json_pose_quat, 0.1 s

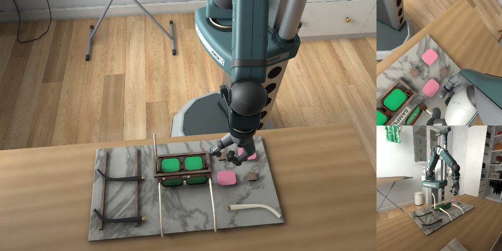R 321 449 126, 60 -13 -79, -72 34 -61, 12, tips 17 28 106, 18 67 108, 6 43 75. Base. Camera 569 777 846, -25 -52 -81, -91 43 0
{"arm": {"position": [0.321, 0.449, 0.126], "rotation": [0.226, -0.522, 0.788, -0.235], "gripper": 0.012, "thumb": [0.017, 0.028, 0.106], "index": [0.018, 0.067, 0.108], "middle": [0.006, 0.043, 0.075]}, "base": [0.000, 0.000, 0.000]}

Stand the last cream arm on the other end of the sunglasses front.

{"arm": {"position": [0.320, 0.449, 0.126], "rotation": [0.227, -0.522, 0.787, -0.236], "gripper": 0.013, "thumb": [0.017, 0.027, 0.106], "index": [0.018, 0.067, 0.107], "middle": [0.006, 0.044, 0.074]}, "base": [0.026, 0.001, 0.108]}
